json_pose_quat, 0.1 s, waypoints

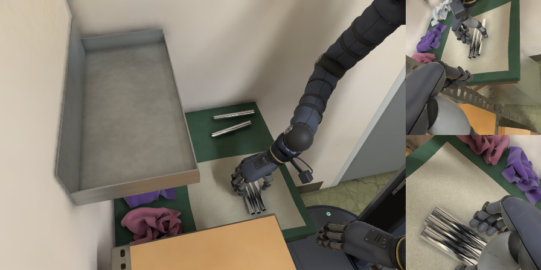R 445 -114 21, 0 0 -100, 100 -7 0, 57, tips 15 10 124, 20 82 125, 4 82 125, -12 84 122, -27 84 109. L 339 152 143, 0 0 -100, -45 89 0, 96, tips 15 12 123, 21 -106 124, 4 -106 125, -13 -107 122, -28 -104 102. Camera 713 286 818, -18 -62 -76, -96 28 -1
{"right": {"position": [0.445, -0.114, 0.021], "rotation": [0.001, -0.731, -0.683, -0.001], "gripper": 0.057, "thumb": [0.015, 0.010, 0.124], "index": [0.020, 0.082, 0.125], "middle": [0.004, 0.082, 0.125], "ring": [-0.012, 0.084, 0.122], "little": [-0.027, 0.084, 0.109]}, "left": {"position": [0.339, 0.152, 0.143], "rotation": [0.002, -0.233, 0.972, 0.000], "gripper": 0.096, "thumb": [0.015, 0.012, 0.123], "index": [0.021, -0.106, 0.124], "middle": [0.004, -0.106, 0.125], "ring": [-0.013, -0.107, 0.122], "little": [-0.028, -0.104, 0.102]}}

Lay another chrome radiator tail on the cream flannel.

{"right": {"position": [0.446, -0.115, 0.021], "rotation": [0.004, -0.731, -0.682, 0.000], "gripper": 0.058, "index": [0.020, 0.084, 0.125], "middle": [0.003, 0.083, 0.125], "little": [-0.028, 0.086, 0.109]}, "left": {"rotation": [0.002, -0.236, 0.972, 0.001]}}
